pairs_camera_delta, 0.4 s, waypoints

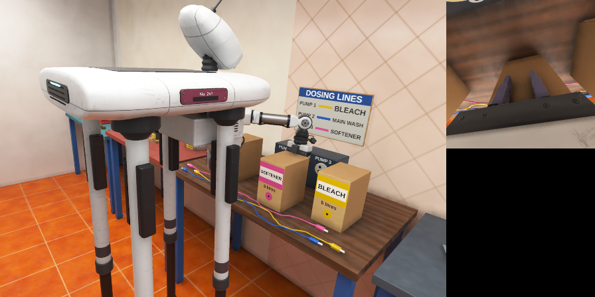R 353 91 1353, -12 96 24, 67 26 -69, 38. Base. Camera 624, 5 -95 -30

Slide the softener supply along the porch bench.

position x=-9 y=+5 z=-22 rotation rx=-1.1 ry=+0.2 rz=+1.3 grip=-38 | base forward=+0 left=+0 turn_left=+0.0
